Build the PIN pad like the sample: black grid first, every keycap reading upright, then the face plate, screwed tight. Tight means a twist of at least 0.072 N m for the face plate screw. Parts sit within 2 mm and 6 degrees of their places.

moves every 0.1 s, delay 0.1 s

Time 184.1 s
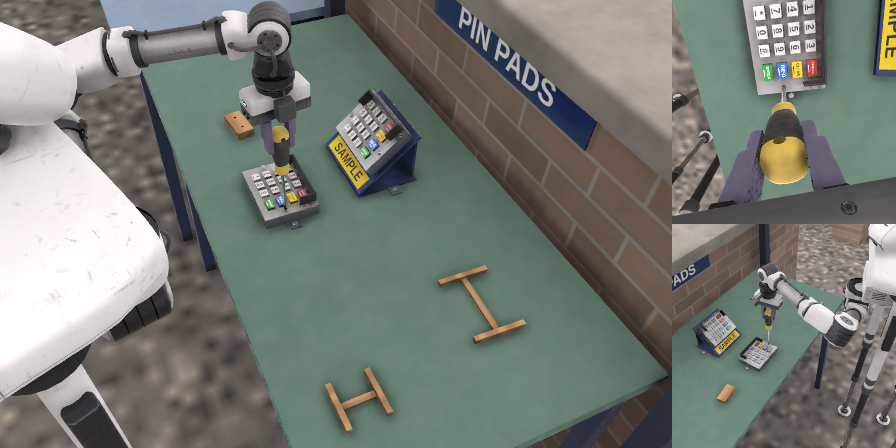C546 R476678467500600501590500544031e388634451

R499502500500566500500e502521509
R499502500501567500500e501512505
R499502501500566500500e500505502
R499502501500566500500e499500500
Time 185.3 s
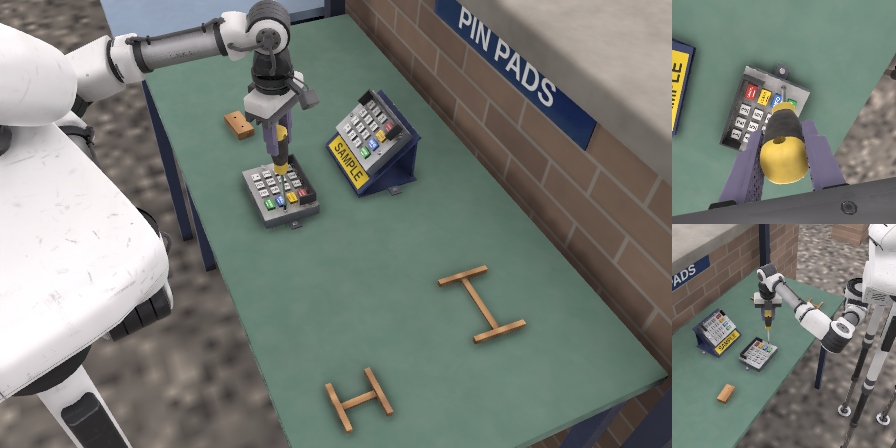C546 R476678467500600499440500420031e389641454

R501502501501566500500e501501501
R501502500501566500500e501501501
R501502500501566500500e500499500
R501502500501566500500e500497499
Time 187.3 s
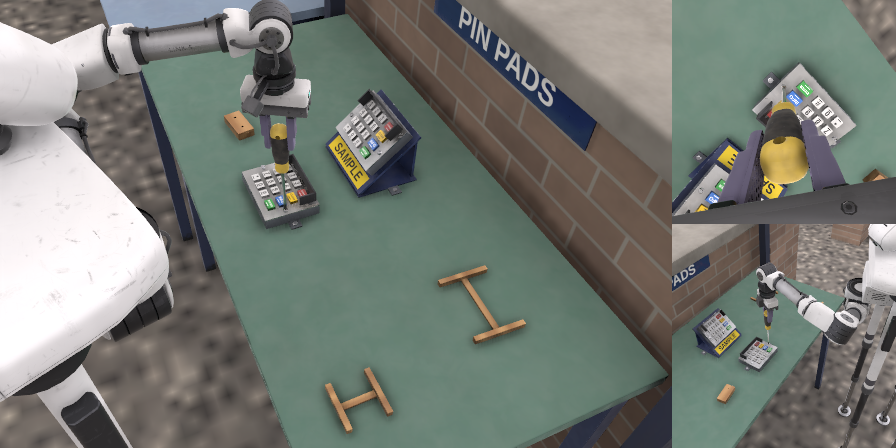C546 R476677467500600500400500502031e389633450

R499500500500436500500e499500499
R499500500500435500500e499500499
R500500500500435500500e499501500
R500500500500435500500e499502501
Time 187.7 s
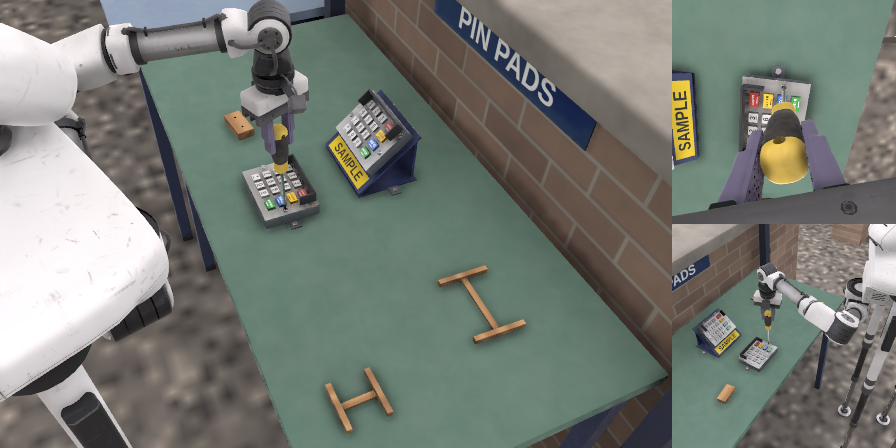C546 R476677467500600500436500424031e388632450

R499500500500435500500e498500499
R499500500500435500500e499500499
R500500500500435500500e500499499
R500500499500436500500e499499499
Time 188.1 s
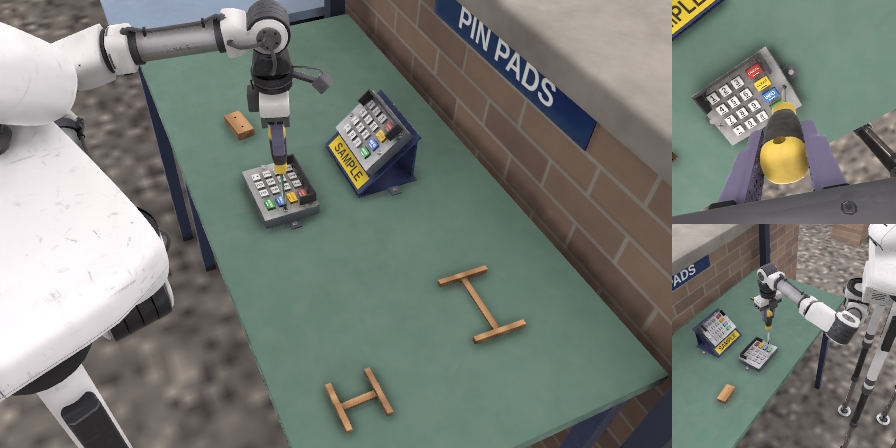C546 R476677467500600500519500402031e388632449

R500500499500436500500e500501501
R500500499499435500500e500500500
R501500499499435500500e501499500
R501500500499435500500e503502502
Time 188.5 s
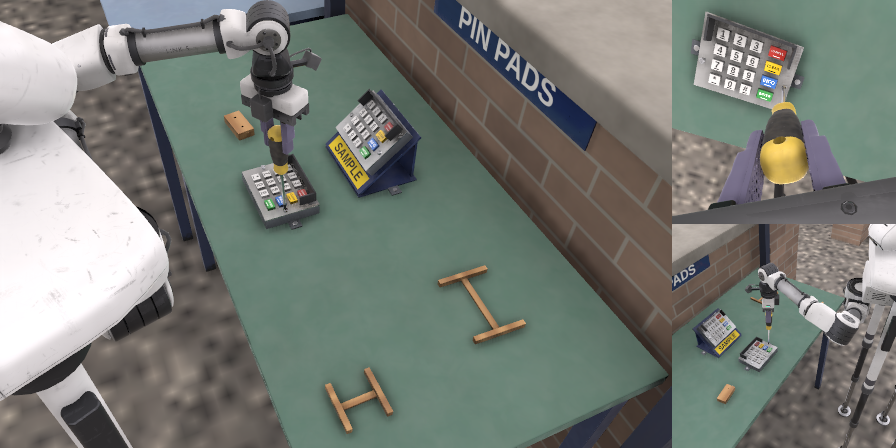C546 R476677467501600500588500453031e388632449

R501500500499435500500e501500501
R501500500499435500500e501499500
R500500500500439500500e502497499
R500501500500460500500
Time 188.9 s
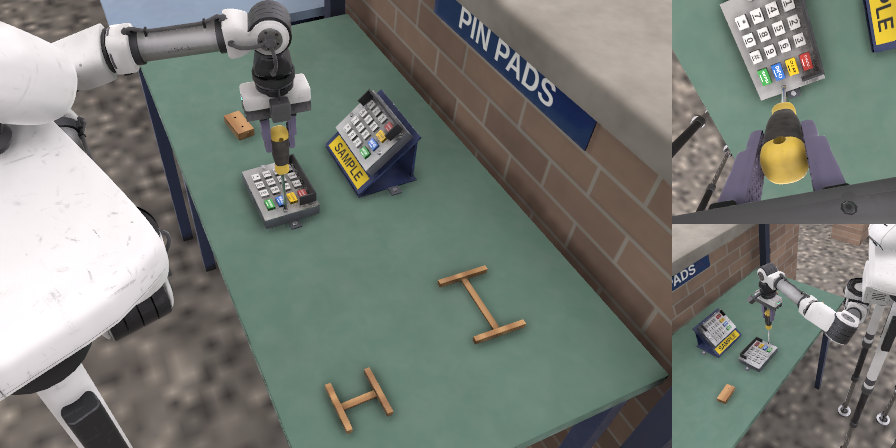C546 R476677467500600500592500539031e388632449

R500503500500487500500
R500503500500521500500
R499502500501548500500
R499502500501562500500e502528513
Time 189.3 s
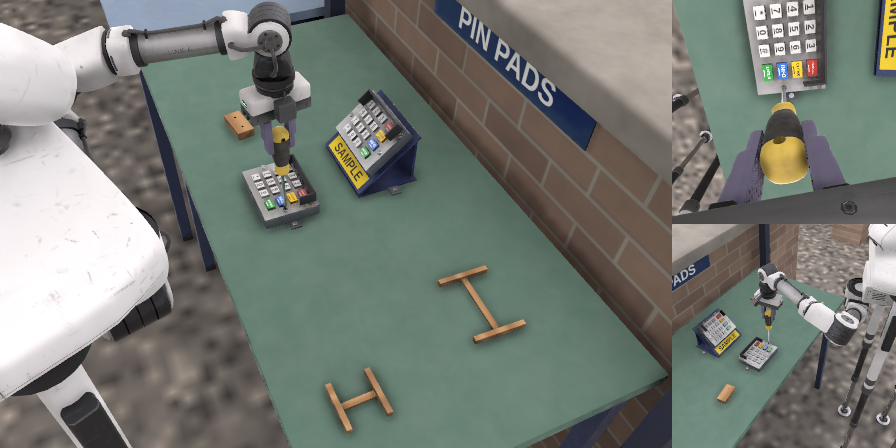C546 R476678467500600500590500544031e388633450

R499502500500566500500e501516507
R499502501501566500500e501510504
R499502501501566500500e500501500
R500502501501566500500e501504502
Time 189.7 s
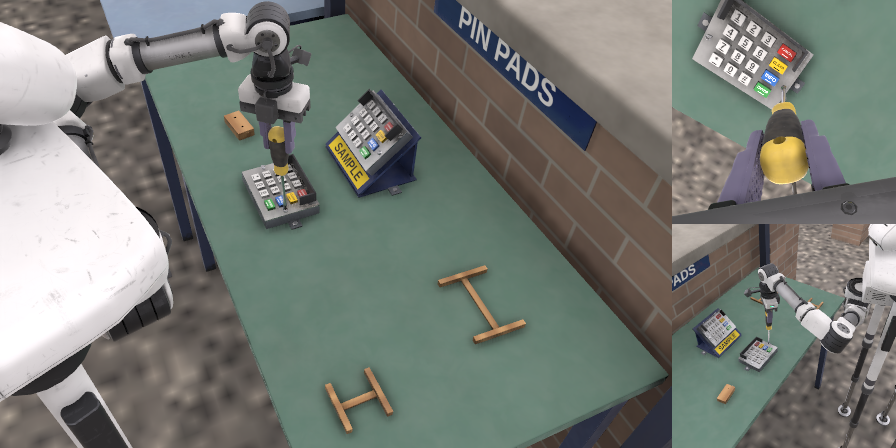C546 R476678467501600500591499458031e389641453

R500502501501566501500e501499500
R500502501501566500500e501502501
R500502501501566500500e500498499
R500502501501566500500e500498499
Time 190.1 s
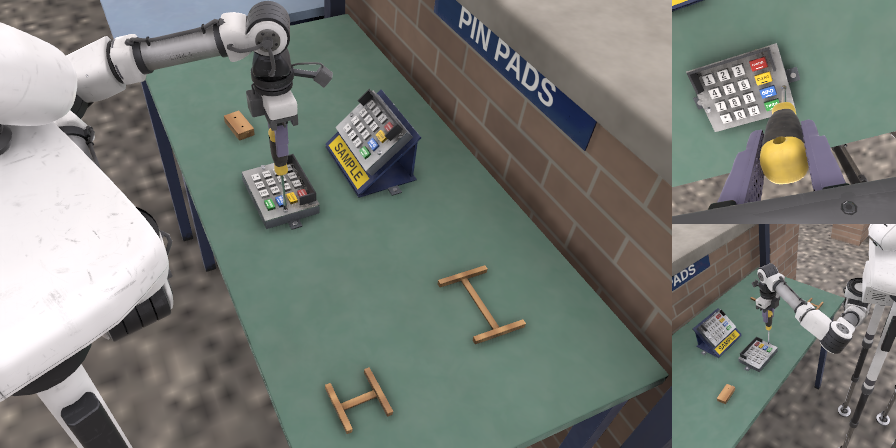C546 R476678467501600500524499403031e389641454

R500502501501566500500e501499500
R500502501501565500500e501497499
R501502501501566500500e502502502
R501502501501566500500e501501501
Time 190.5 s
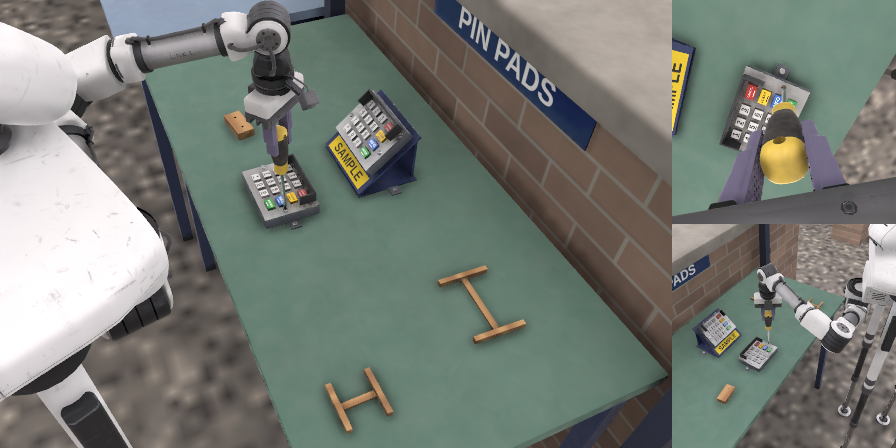C546 R476678467500600499440500420031e389641454

R501502501501566500500e502503502
R501502501501566500500e500497499
R501502500501566500500e501504502
R501502500501566500500e500499500
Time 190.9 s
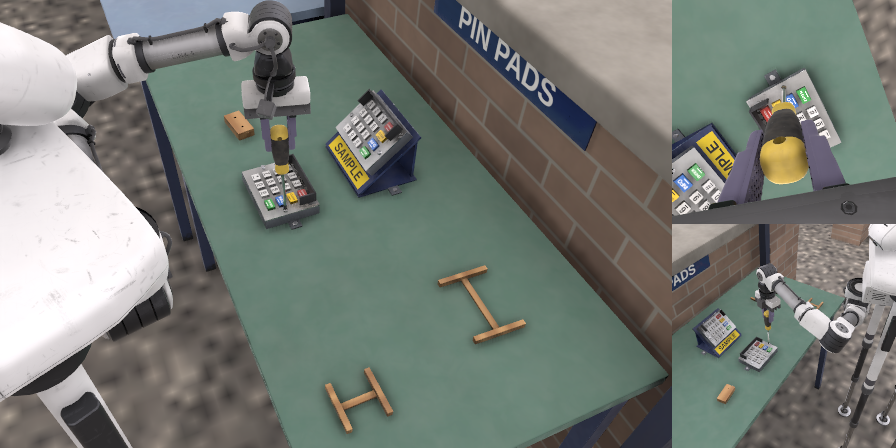C546 R476678467500600499400500497031e390641454

R501502500501566500500e500500500
R500502500501565500500e499498499
R500502500501561500500e500506502
R500502500500541500500
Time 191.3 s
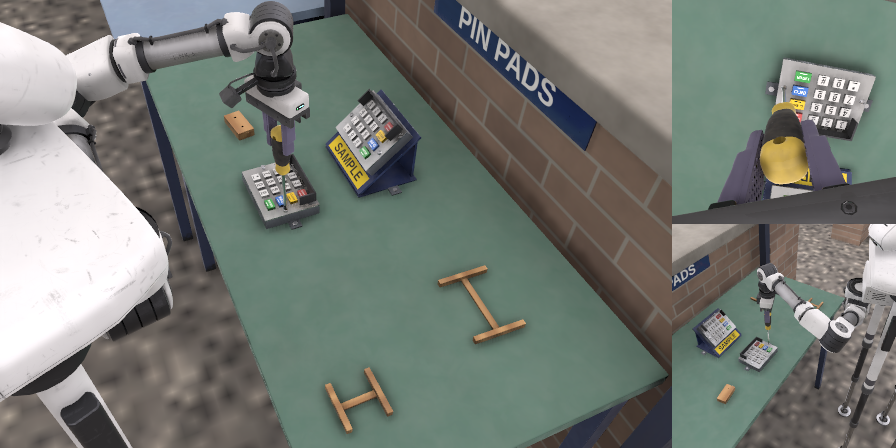C546 R476678467500600500434500575031e390641454

R500502500500518500500
R500502500500504500500
hold
hold
R500500500
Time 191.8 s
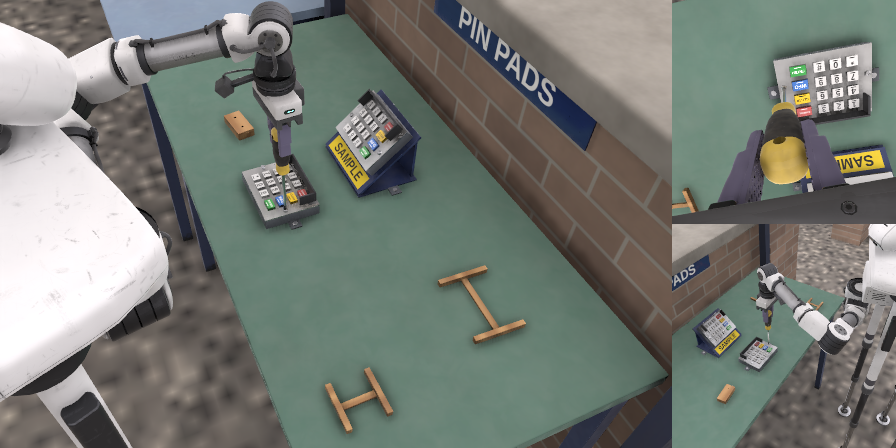C546 R476678467500600500455500590031e390643455

R500498500500496500500
R500498501500476500500e498488495
R500498501500453500500
R500499501500438500500e497474488
R500500500500435500500e497473486
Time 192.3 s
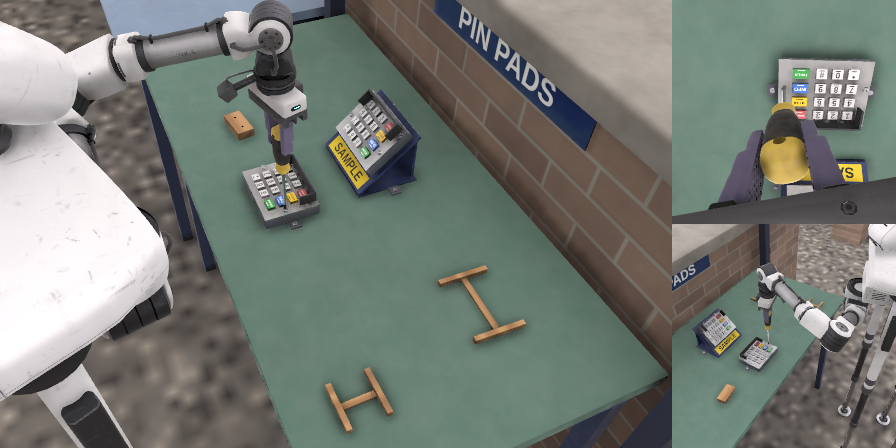C546 R476678467500600500430500572031e390639453

R499500501500435500500e498485492
R499500501500436500500e498494496
R499500501500436500500e499499499
R499500500500435500500e499500499
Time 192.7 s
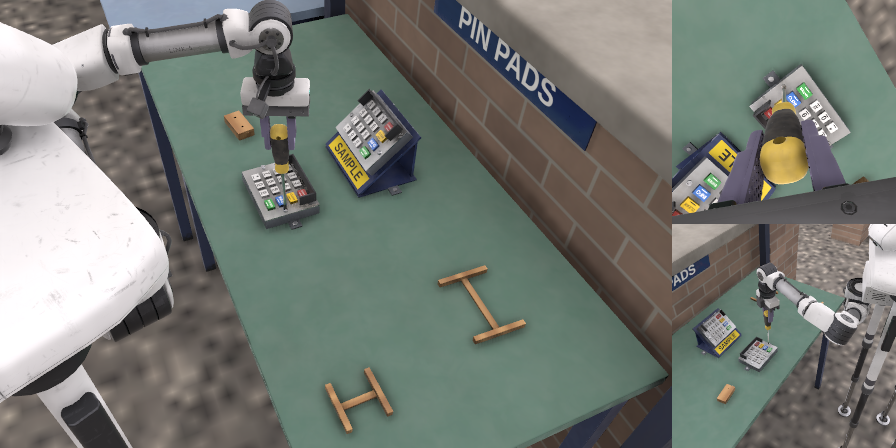C546 R476678467500600500400500491031e389633450

R499500500500435500500e499501500
R499500500500435500500e499502501
R499500500500435500500e499501500
R500500499500435500500e498498498
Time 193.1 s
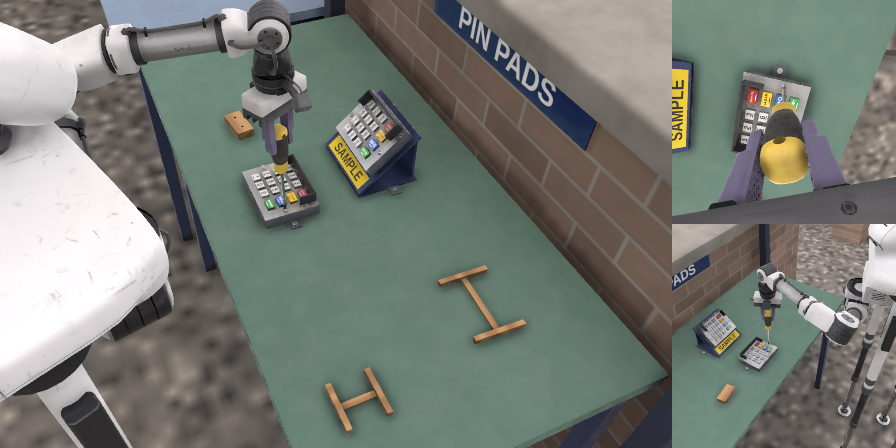C546 R476677467500600500444500417031e388633450

R500500499500435500500e500499499
R500500500500435500500
R500500500499435500500e500500500
R500500500499435500500e500504502
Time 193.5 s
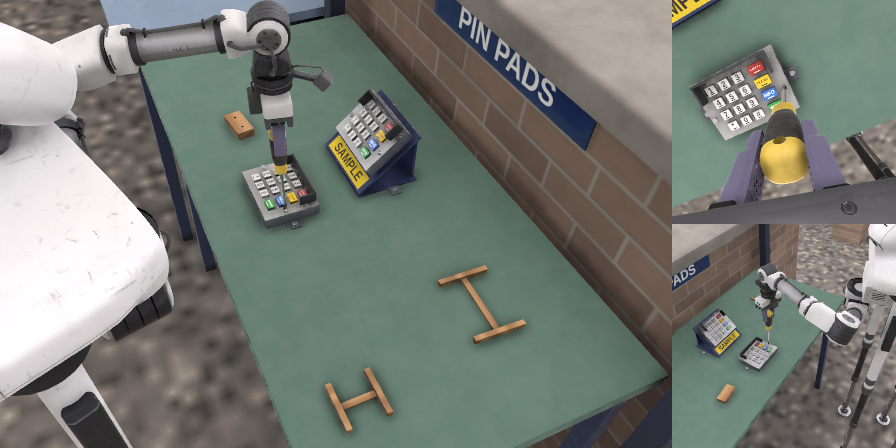C546 R476678467500600500530500405031e388632449

R501500499500436500500e501501501
R501500499500435500500e501501501
R500500499500435500500e501502501
R500500500499435500500e500501501
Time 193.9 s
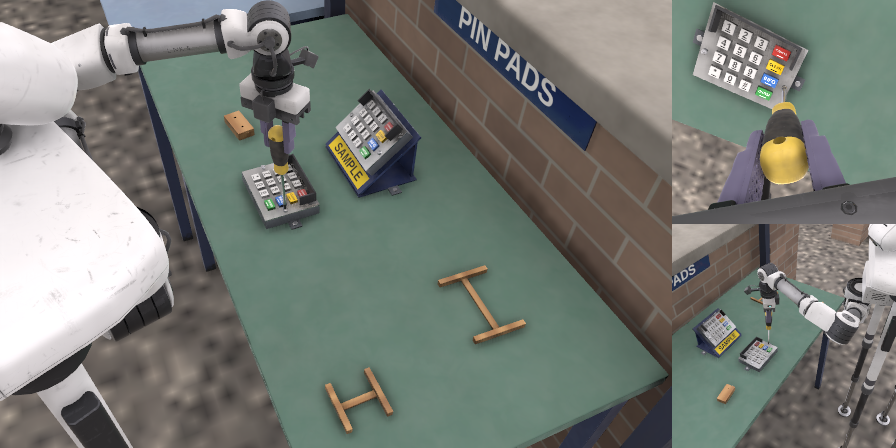C546 R476677467500600501593500463031e388632449

R500500500499435500500e501500501
R501500500499439500500e501497499
R501502500500460500500
R500503500500487500500
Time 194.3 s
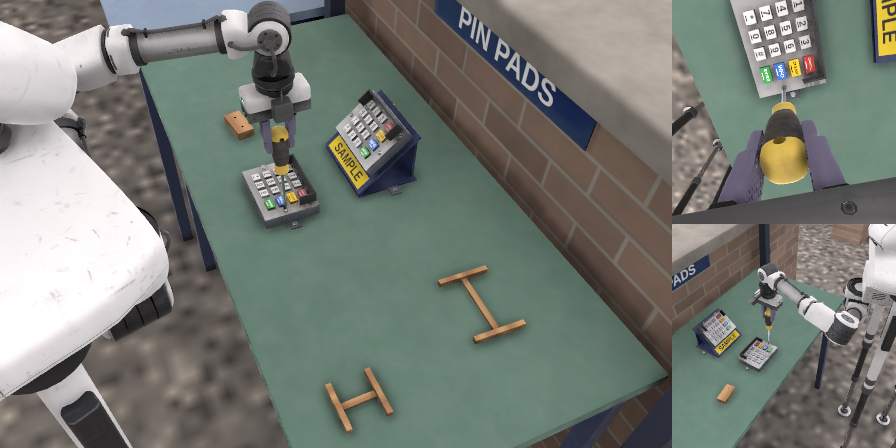C546 R476678467500600500588500548031e388633450

R499502500500522500500
R499502500501548500500e500518509
R499502500500562500500e501519509
R499502500501565500500
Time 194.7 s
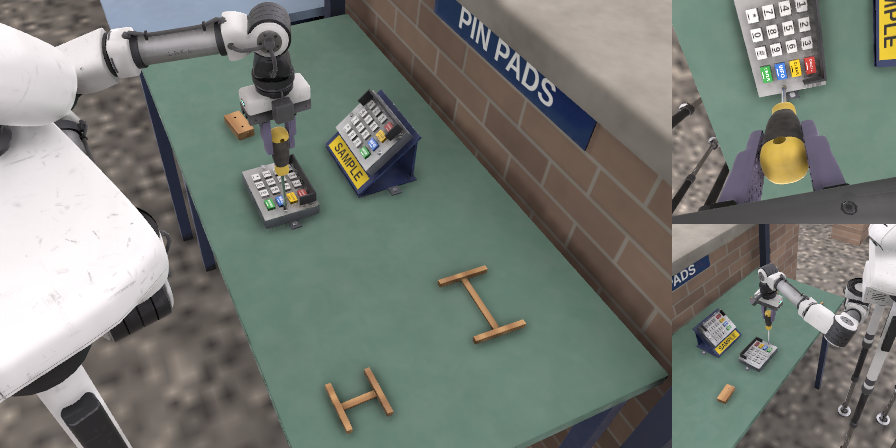C546 R476678467500600500594500533031e388636451

R499502500501566500500e502517507
R500502501500566501500e502508504
R500502501500566501500e501498500
R500502501501566500500e500500500
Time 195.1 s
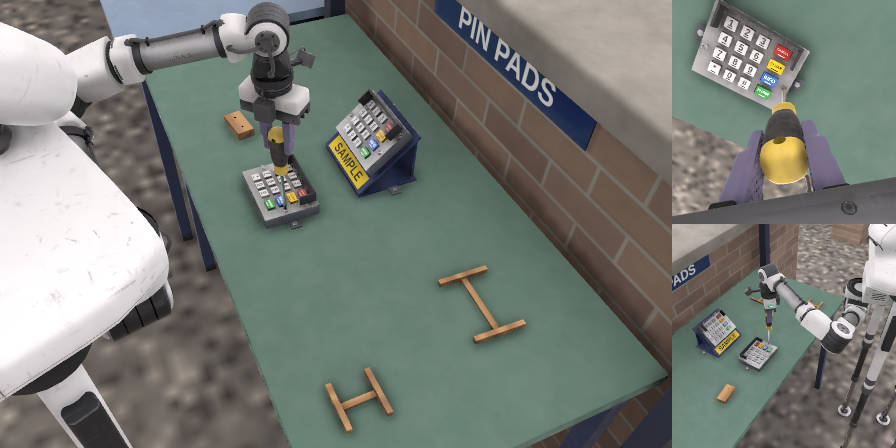C546 R476678467501600500586499448031e389641454

R499502501501566500500e499498499
R500502501501566500500e501504502
R500502501501566500500e501500500
R500502501501566500500e501502501
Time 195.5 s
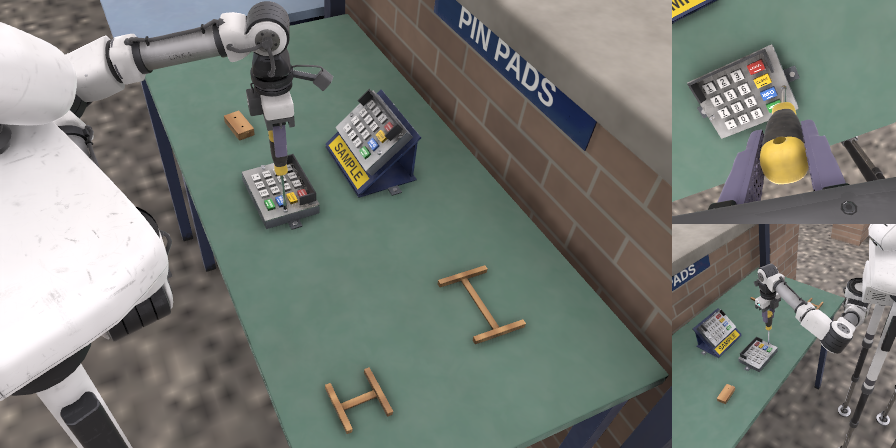C546 R476678467501600500513500401031e389641454

R500502501501565500500e501499500
R501502501501566500500e501498500
R501502501501566500500e502498500
R501502501501566500500e501499500
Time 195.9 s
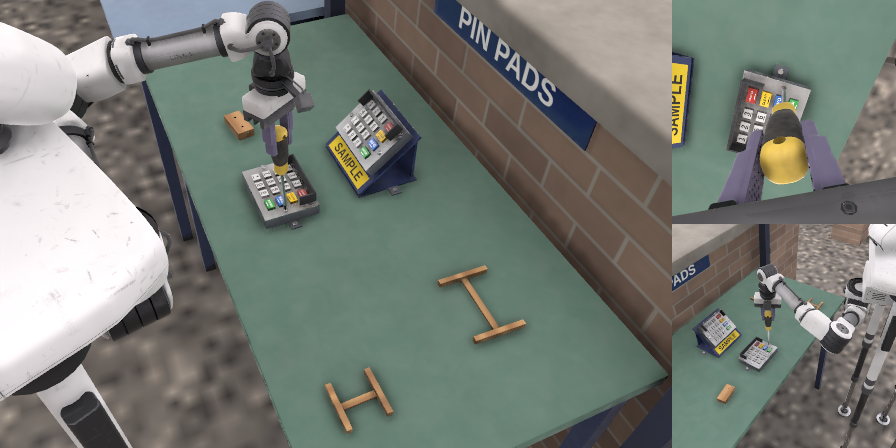C546 R476678467500600499431500427031e389641454

R501502500501566500500e502503502
R501502500501566500500e501498500
R501502500501566500500e501503502
R501502500501566500500e500499500
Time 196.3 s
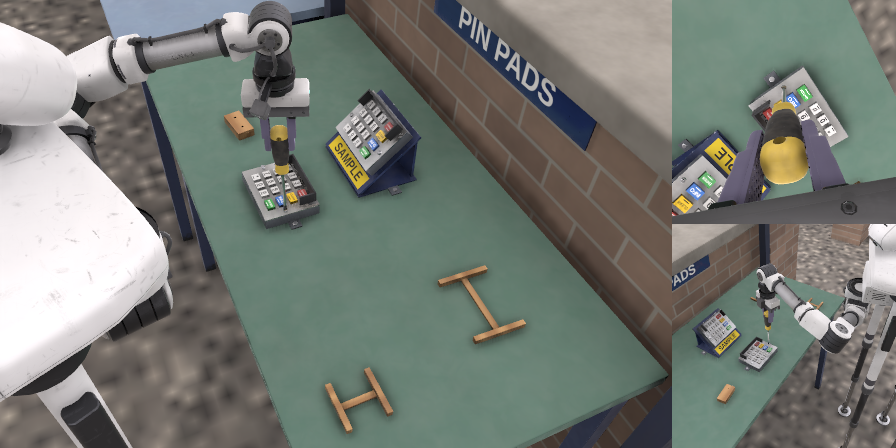C546 R476678467500600500400500508031e390641454

R501502500501566500500e501505502
R500502500501561500500e502513505
R500502500500541500500
R500502500500518500500
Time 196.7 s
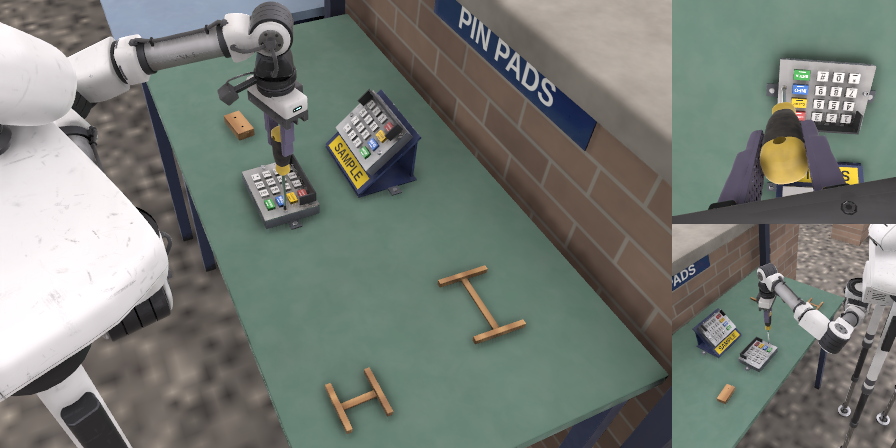C546 R477678467499600500442500582031e390643455

hold
hold
hold
R500500501
R500498500500496500500e499495498
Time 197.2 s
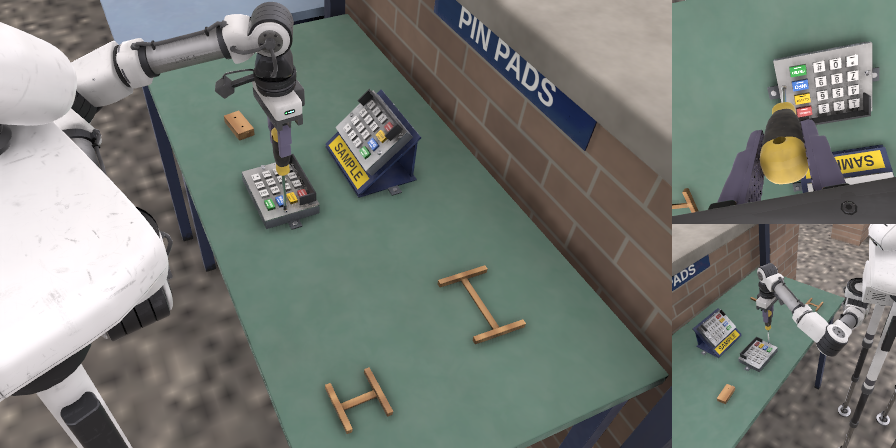C546 R476678467500600500456500590031e391645456

R500498500500476500500e497486494
R500498500500453500500
R499499501500438500500e495475488
R499500501500435500500e496472486
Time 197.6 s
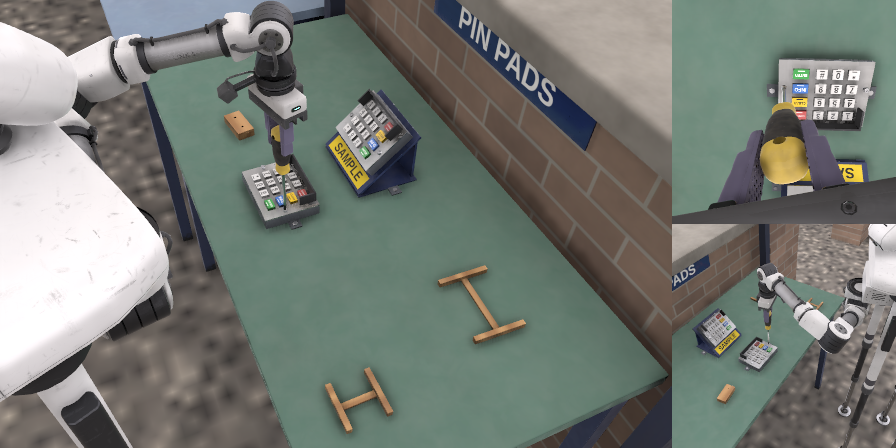C546 R477678467500600500430500572031e390641454

R499500501499435500500
R499499501499436500500e498487493
R499499501500435500500e500500500
R499500500500435500500
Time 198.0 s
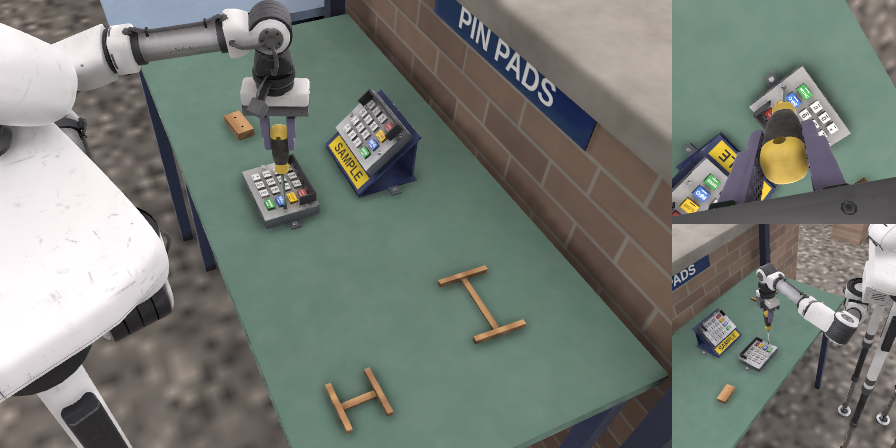C546 R476678467500600499400500491031e389632450

R500500499499435500500e500502501
R499500500500435501500e501499500
R500500500500435501500e501501501
R499500500500435500500e499499499
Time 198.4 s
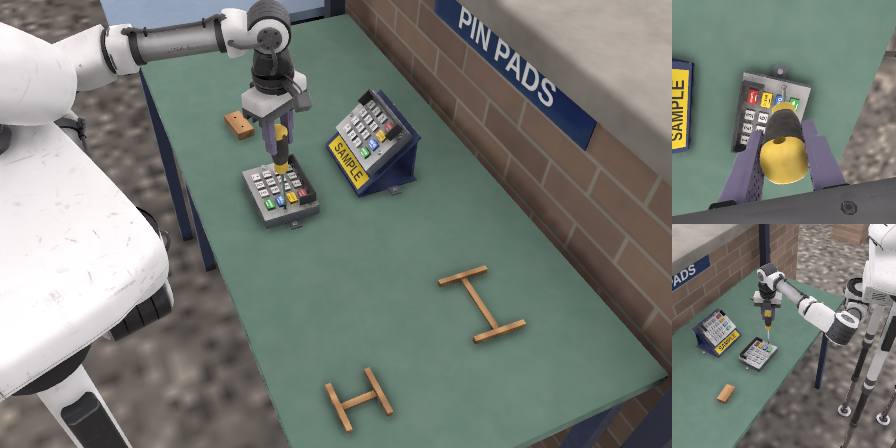C546 R476678467500600500445500417031e388633450

R499500499500436500500e499499499
R500500499499436500500e499501500
R500500499499435500500e500500500
R500500499499435500500e501500500
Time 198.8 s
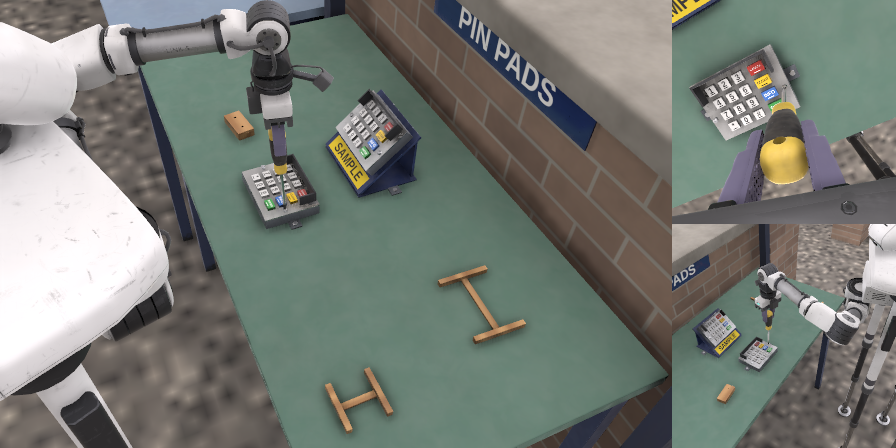C546 R476678467500600500529500404031e388632449

R500500499500435500500e500502501
R501500499499435500500e501500500
R501500499499435500500e501499500
R501499500499435501500e501499500
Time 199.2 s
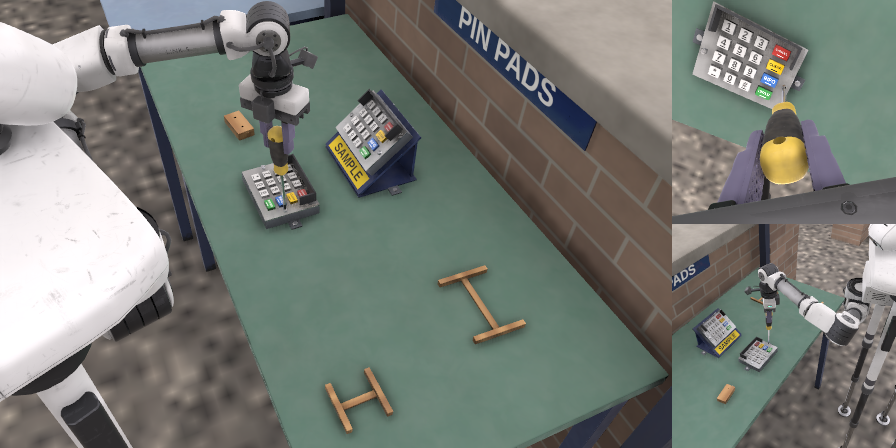C546 R476678467501600500593500463031e388633450

R500499500499435500500e501501501
R501500500500439500500e501504503
R500502500500460500500
R500503500500487500500
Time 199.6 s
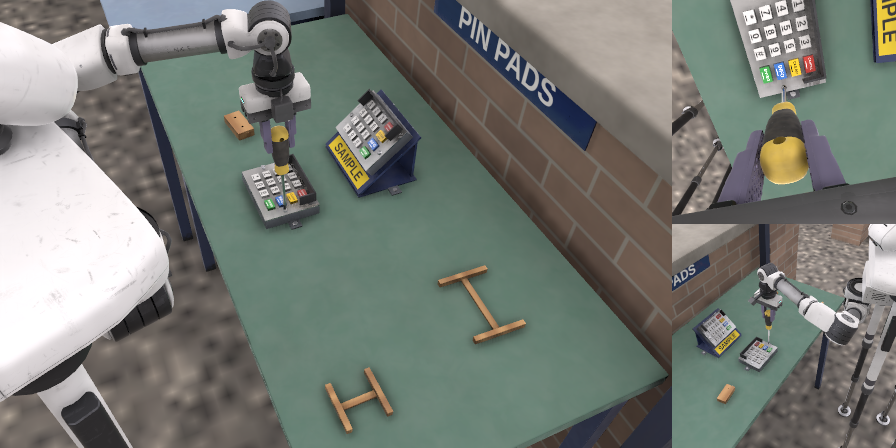C546 R476678467500600500588500548031e388633450

R500503500500522500500
R500502500501548500500e501515507
R499502500500562500500
R499502500500565500500e501517507
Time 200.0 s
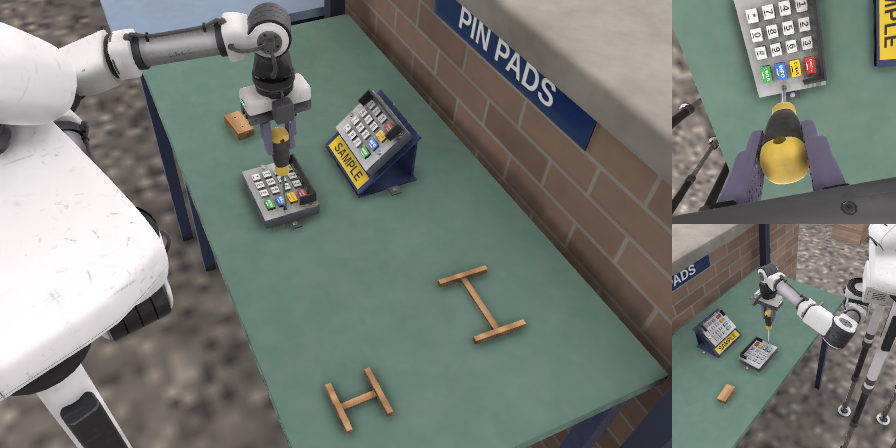C546 R476678467500600500594500533031e389637452

R499502500500566500500e500509503
R499502500500566500500e500504501
R499502501500566500500e500502501
R500502501500566500500e500499500
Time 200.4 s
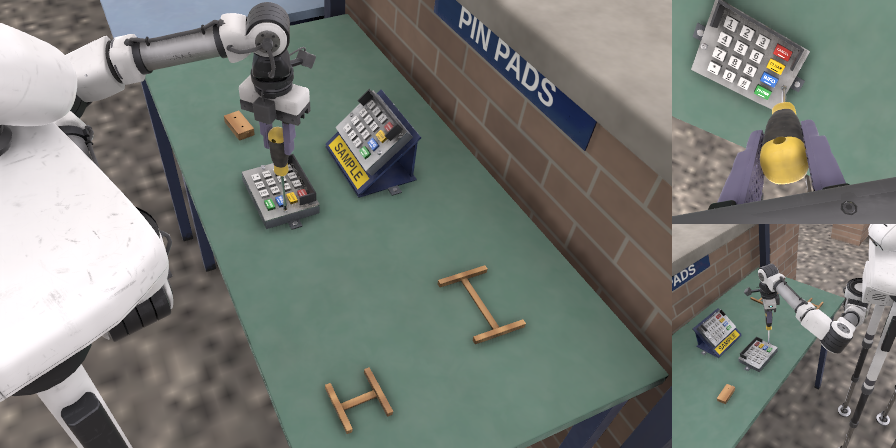C546 R476678467501600500585499448031e389641453

R500502501501565500500e501501501
R500502501501565500500e500498499
R500501501501566500500e501502501
R500502501501566500500e501499500
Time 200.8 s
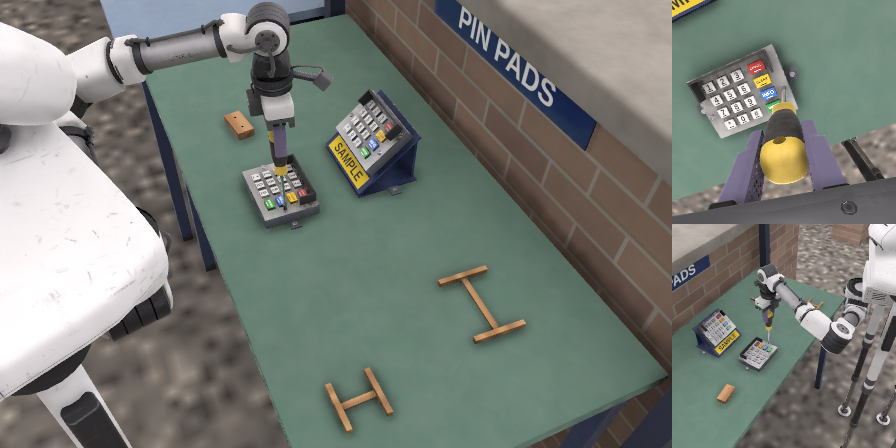C546 R476678467501600500514500401031e389641454

R500501501501566500500e502503502
R501502501501565500500e501498500
R501502501501565500500e502498500
R501501500501565500500e501496499
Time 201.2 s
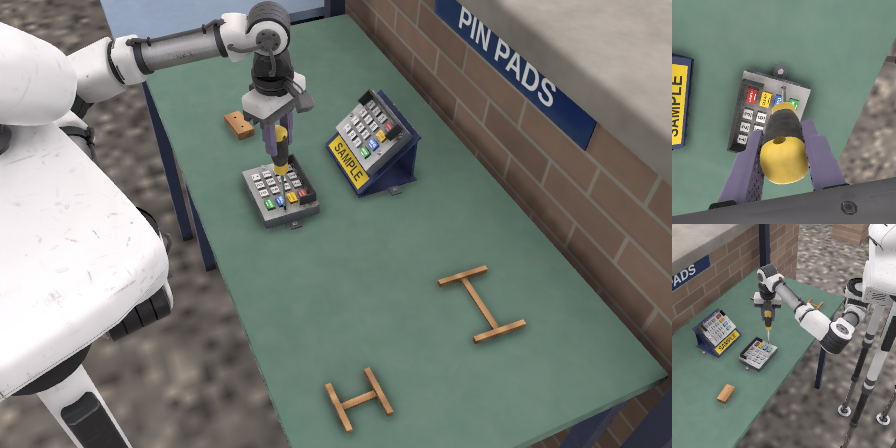C546 R476678467500600499431500428031e389642454

R501502500501565500500e501501501
R501502500501565500500e501502501
R501502500501565500500e500498499
R500501500500565500500e500502501
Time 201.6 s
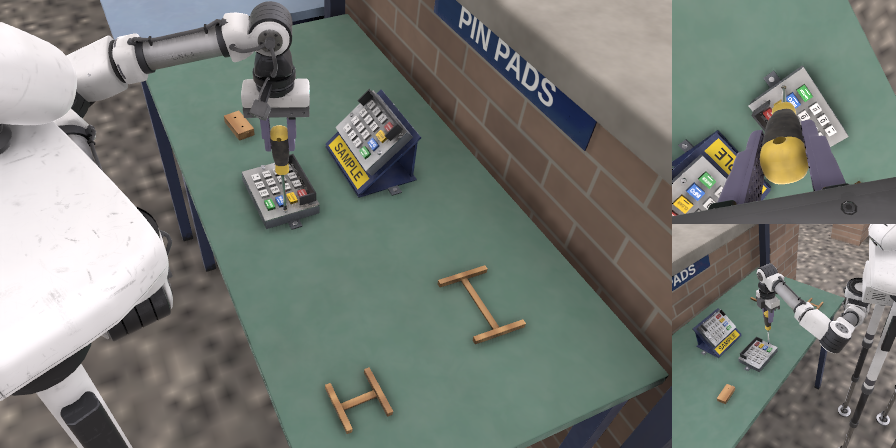C546 R476678467500600500400500508031e390641454

R500501500500565500500e502508504
R500502500501561500500e501504502
R500501500500540500500
R500501500500517500500e499496498
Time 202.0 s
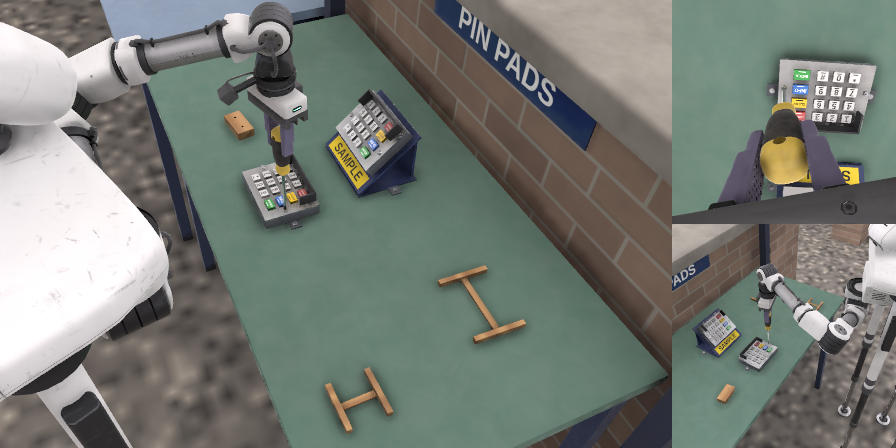C546 R476678467500600500443500582031e390643455

hold
hold
hold
R500500500
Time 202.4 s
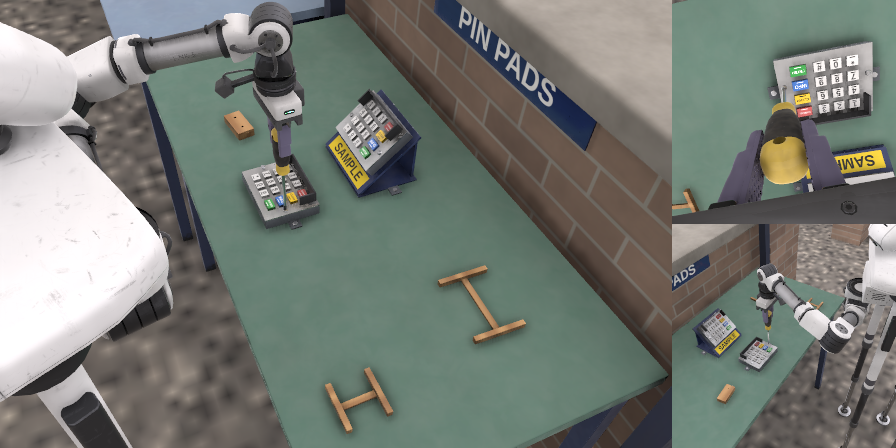C546 R476678467500600500456500590031e390642454

R500498500500496500500
R500498500500475500500
R500498501500452500500e497480491
R500499501500438500500e497472487
R499499501500435500500
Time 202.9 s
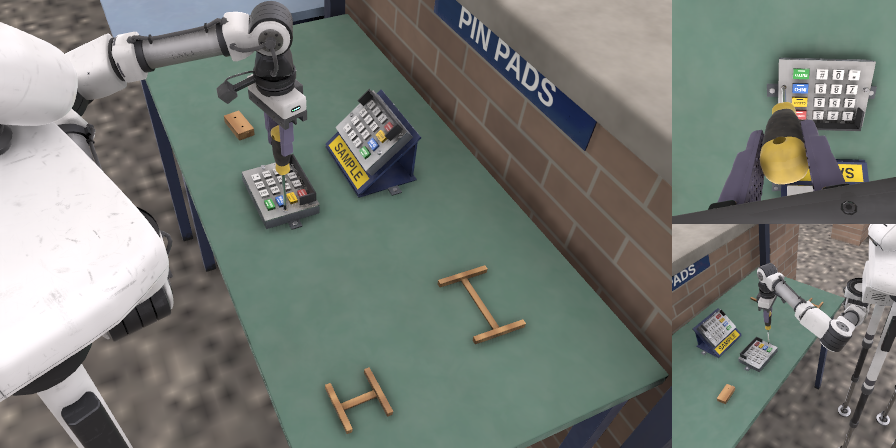C546 R477678467500600500430500572031e389638453

R499500500499435500500e498488493
R499500500499435500500e499502500
R499500500499435500500e500502501
R499500500500436501500e500501501
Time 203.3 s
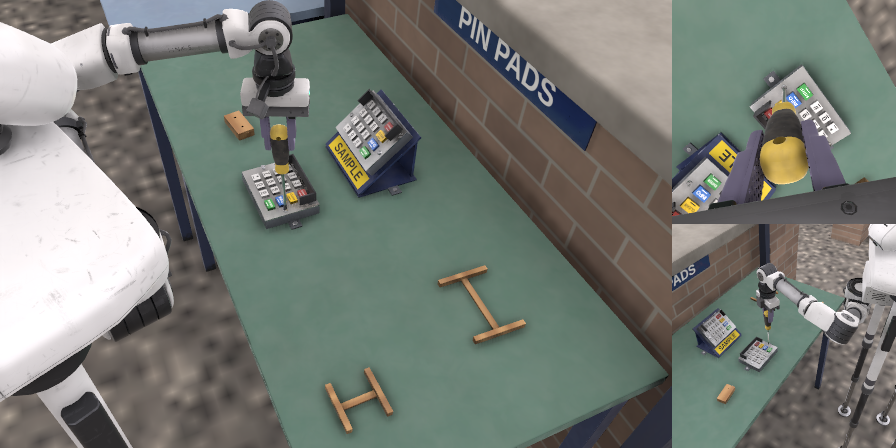C546 R476678467500600499400500491031e388632450

R499499500500436501500e500498499
R500500500500435500500e499499499
R499500500499435500500e499500499
R499500499499435500500e499501500
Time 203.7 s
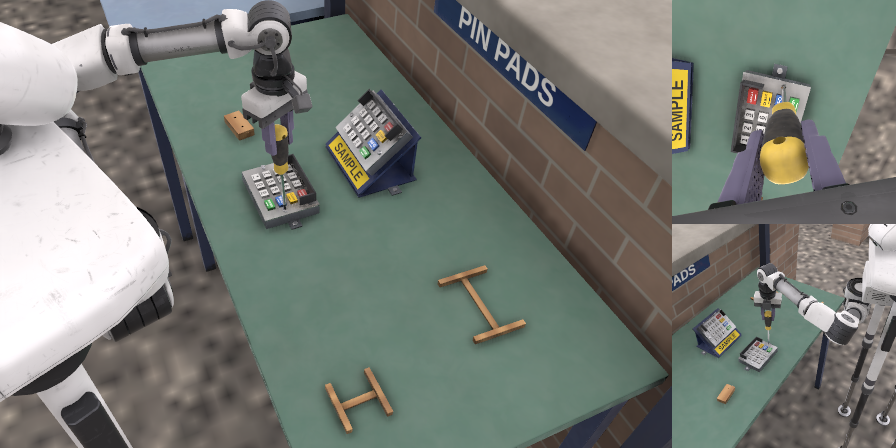C546 R476678467500600500444500417031e388632449

R499500499499435500500e499502500
R500500499500435501500e500501501
R500500499500435501500e500497499
R500500499499435501500e500499500
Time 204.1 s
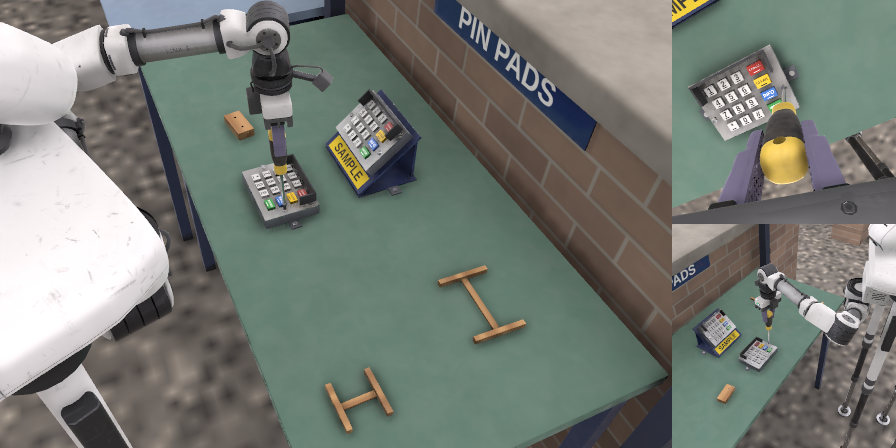C546 R476678467500600500530500405031e388633449

R500500500499435500500e500501500
R501500500499435500500e501500500
R501500500500435501500e501501501
R501499499500435501500e501496499
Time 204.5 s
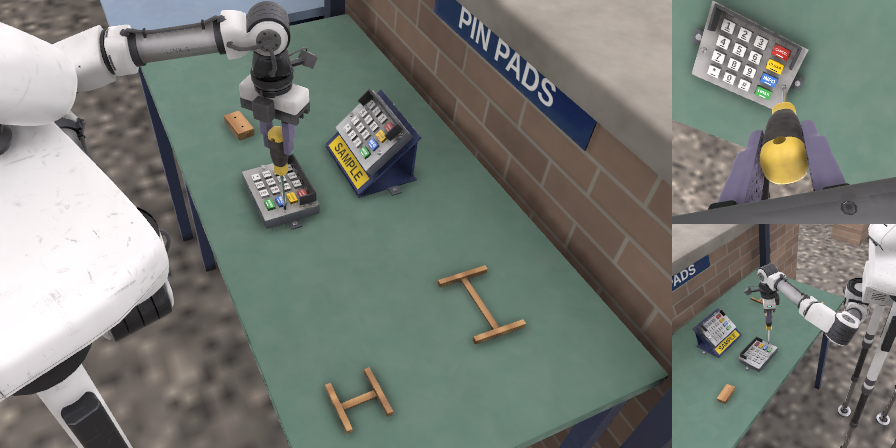C546 R476678467501600500593499463031e388633449

R501500499500436500500e500500500
R500500500499440500500e500500500
R500502500499460500500
R500503500500486500500e500504502
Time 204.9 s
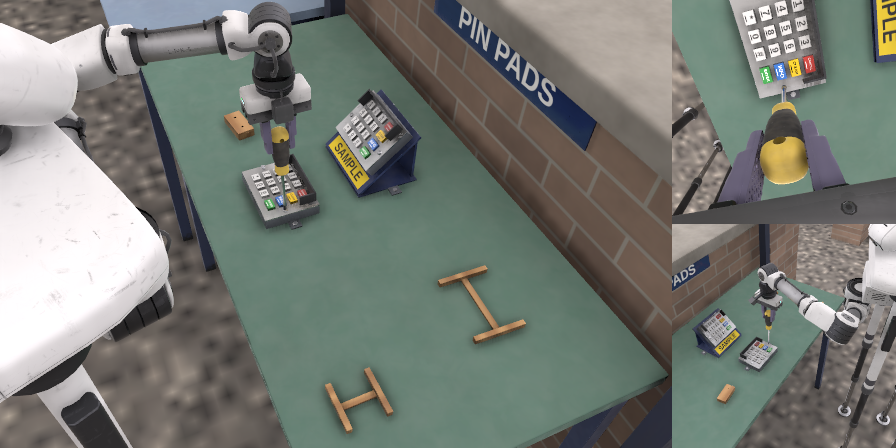C546 R476678467500600500588500547031e388632449

R500503499500521500500
R499502500500548500500e501523511
R499502500500563500500
R499502500500566500500e501517507
